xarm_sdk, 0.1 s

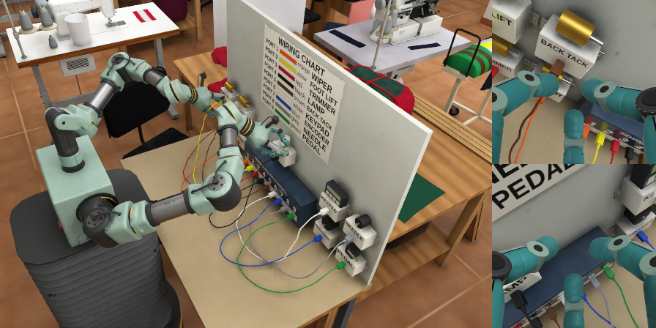R 668 -218 359, 70 -36 -61, -70 -49 -51, 31, tips 0 -24 150, 20 12 147, -20 12 147. L 633 173 328, 84 11 -54, 51 -53 68, 26, tips 0 16 145, 20 -11 146, -20 -12 147. Base. Camera -11 -1082 1287, 39 63 -68, 86 -51 2
right.set_servo_cartesian([668.5, -218.0, 359.5, -140.2, -37.1, -81.6])
right.set_gripper_position(184)
right.move_thumb(0.0, -23.7, 149.7)
right.move_index(20.0, 11.6, 146.8)
right.move_middle(-20.2, 11.5, 146.8)
left.set_servo_cartesian([632.8, 172.7, 328.4, 128.4, -29.8, 75.7])
left.set_gripper_position(153)
left.move_thumb(0.0, 16.2, 145.3)
left.move_index(20.3, -11.1, 146.2)
left.move_middle(-19.8, -11.7, 146.7)
base.move(0.0, 0.0, 0.0)

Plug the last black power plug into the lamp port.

right.set_servo_cartesian([652.1, -267.5, 371.6, -147.8, -46.2, -75.5])
right.set_gripper_position(183)
right.move_thumb(0.0, -23.8, 149.9)
right.move_index(19.8, 11.6, 146.9)
right.move_middle(-20.0, 11.5, 146.8)
left.set_servo_cartesian([618.0, 122.2, 336.6, 131.3, -38.0, 70.4])
left.set_gripper_position(152)
left.move_thumb(0.0, 16.9, 145.2)
left.move_index(20.2, -11.1, 145.7)
left.move_middle(-19.6, -11.7, 146.7)
base.move(0.2, 0.0, 0.0)
